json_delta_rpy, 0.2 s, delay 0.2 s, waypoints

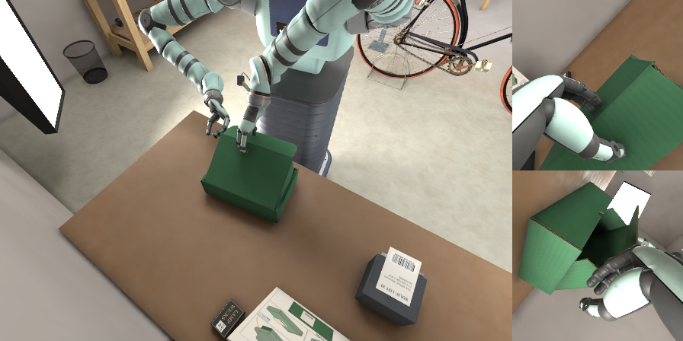R 421 -163 113, 98 0 -20, 2 99 12, 15, tips 12 26 104, 18 53 105, 4 53 106. L 438 -21 160, -2 0 -100, -100 2 2, 54, tips 12 -6 105, 18 -73 105, 3 -73 105. Base. Camera 883 237 761, -49 -27 -83, -42 91 -5

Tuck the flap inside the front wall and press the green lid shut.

{"right": {"position": {"x": 62.1, "y": -15.5, "z": 10.0}, "rotation": {"roll": 7.3, "pitch": 23.8, "yaw": 9.2}, "thumb": {"thumb_x": 0.0, "thumb_y": -1.1, "thumb_z": 0.4}, "middle": {"middle_x": 0.0, "middle_y": -0.1, "middle_z": 0.0}}, "left": {"position": {"x": 0.6, "y": 0.8, "z": -1.1}, "rotation": {"roll": -0.1, "pitch": 0.1, "yaw": 0.0}, "grip": 0.75, "thumb": {"thumb_x": 0.0, "thumb_y": 3.0, "thumb_z": 0.0}, "index": {"index_x": 0.0, "index_y": -3.0, "index_z": 0.0}, "middle": {"middle_x": 0.0, "middle_y": -2.1, "middle_z": 0.0}}, "base": {"forward": -0.4, "left": 0.2, "turn_left": 0.0}}
